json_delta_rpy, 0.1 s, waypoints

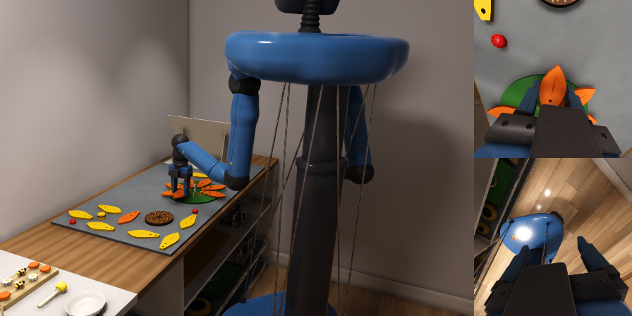R 240 -215 768, 0 0 -100, 0 -100 0, 94. L 373 365 810, 0 1 -100, 76 65 1, 51. Base. Camera -1228 828 1527, 86 -39 -32, -40 -91 4

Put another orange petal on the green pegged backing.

{"right": {"position": {"x": 0.1, "y": 0.2, "z": 0.2}}, "left": {"position": {"x": -3.8, "y": -9.0, "z": -3.1}, "rotation": {"roll": -0.3, "pitch": 0.0, "yaw": 3.2}, "grip": 0.43}, "base": {"forward": 0.4, "left": -0.4, "turn_left": 0.0}}
